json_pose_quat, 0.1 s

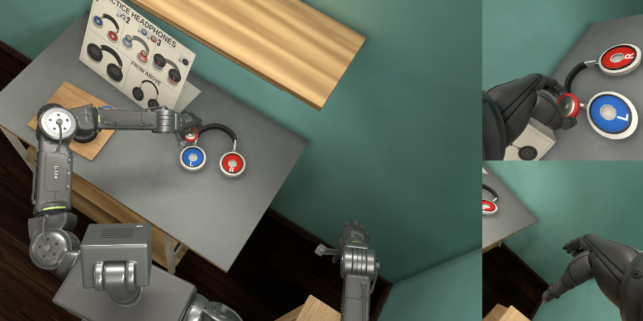R 402 -415 1188, 0 0 -100, 100 0 0, 81, tips 13 -10 103, 18 89 104, 3 90 105, -11 90 102, -24 88 86. L 609 123 954, 0 0 -100, -93 38 0, 43, tips 13 -11 105, 20 -67 105, 5 -67 105, -8 -36 47, -18 -35 43. Base. Camera -41 -186 2341, 42 8 -91, 41 -90 11
{"right": {"position": [0.402, -0.415, 1.188], "rotation": [0.001, -0.707, -0.707, 0.000], "gripper": 0.081, "thumb": [0.013, -0.010, 0.103], "index": [0.018, 0.089, 0.104], "middle": [0.003, 0.090, 0.105], "ring": [-0.011, 0.090, 0.102], "little": [-0.024, 0.088, 0.086]}, "left": {"position": [0.609, 0.123, 0.954], "rotation": [0.000, -0.557, 0.830, 0.003], "gripper": 0.043, "thumb": [0.013, -0.011, 0.105], "index": [0.020, -0.067, 0.105], "middle": [0.005, -0.067, 0.105], "ring": [-0.008, -0.036, 0.047], "little": [-0.018, -0.035, 0.043]}, "base": [0.000, 0.000, 0.000]}

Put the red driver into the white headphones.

{"left": {"position": [0.612, 0.058, 0.955], "rotation": [0.000, -0.502, 0.865, -0.001], "gripper": 0.028, "thumb": [0.014, -0.029, 0.102], "index": [0.019, -0.057, 0.104], "middle": [0.005, -0.059, 0.104]}}
